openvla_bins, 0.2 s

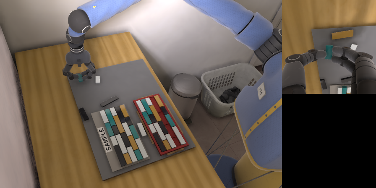R -301 -82 1319, -10 64 76, 96 -16 25, 14, tips 0 -19 159, 15 18 160, -15 18 160. Base. Camera 1033, 9 -64 -76

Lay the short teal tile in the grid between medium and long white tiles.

160 144 114 128 126 126 0 128 128 128 128 128 128 128 128 128 128 128 128
